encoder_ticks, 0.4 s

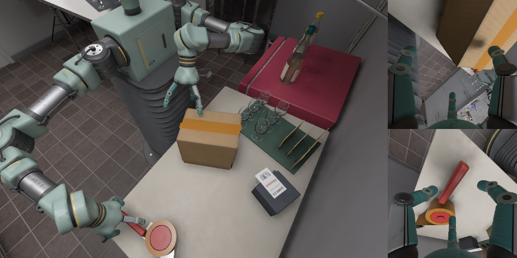R joints 82 85 -90 92 -113 90 67, 404 -553 92, 9 9 -99, -6 99 9, 93, tips 0 -41 146, 53 31 146, -53 31 147. L joints 84 8 -72 132 -143 112 73, 328 -100 218, 18 -41 -89, 95 -14 26, 142, tips 0 81 147, 71 -41 147, -71 -41 146. Torso joints 405. Base. Camera 667 -441 754, -37 41 -83, 80 60 -6
2980,3015,1022,3099,760,3073,2807,93,0,-41,146,53,31,146,-53,31,147,3001,2136,1224,3548,427,3318,2874,142,0,81,147,71,-41,147,-71,-41,146,405,0,0,2048

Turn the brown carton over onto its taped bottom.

2981,3017,1023,3104,759,3075,2810,93,0,-41,146,53,31,146,-53,31,147,3000,2137,1224,3550,427,3318,2874,142,0,81,147,71,-41,147,-71,-41,146,405,0,0,2048
